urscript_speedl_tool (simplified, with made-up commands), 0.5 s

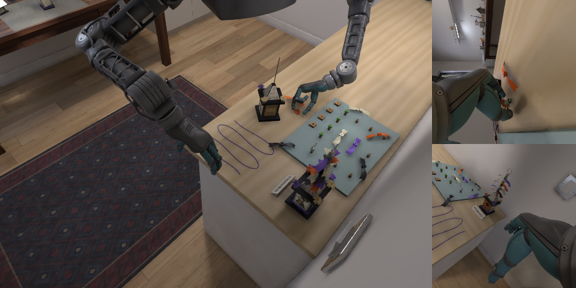R -42 596 428, 0 100 -1, 90 0 -43, 96, tips 15 -12 123, 21 106 124, 4 106 125, -13 107 122. L 354 794 813, -39 67 -63, 86 1 -52, 20, tips 15 -22 125, 15 -71 126, 6 -43 74, -10 -40 66. Base. Camera 1612, 1 79 62, 100 -1 0

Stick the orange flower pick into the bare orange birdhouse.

right: speedl(in_tool([0.000, 0.000, 0.000, 0.00, 0.00, 0.00]), a=5)
right: rq_move(0)
right: set_thumb([0.000, 0.000, 0.000])
right: set_index([0.000, 0.000, 0.000])
right: set_middle([0.000, 0.000, 0.000])
right: set_ring([0.000, 0.000, 0.000])
left: speedl(in_tool([-0.032, 0.000, -0.022, 0.02, 0.15, 0.01]), a=5)
left: rq_move(201)
left: set_thumb([0.000, 0.000, 0.000])
left: set_index([0.000, 0.000, 0.000])
left: set_middle([0.000, 0.000, 0.000])
left: set_ring([0.000, 0.000, 0.000])
set_base([0.000, 0.000, 0.000])
